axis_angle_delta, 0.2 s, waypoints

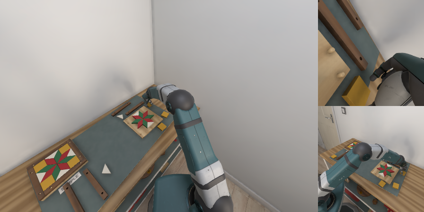R 698 305 43, 24 -21 -95, 66 75 0, 41, tips 15 8 124, 15 86 125, 7 43 74. Base. Camera 21 178 680, 71 4 -71, 6 -100 0

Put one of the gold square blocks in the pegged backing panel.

position: -0.1 0.0 -0.8; rotation: 0.09 0.11 0.99 0.1; gripper: 3.4; thumb: 0.0 0.5 0.0; index: 0.0 -0.5 0.0; middle: 0.0 0.0 -0.1
base: 0.0 0.0 0.0
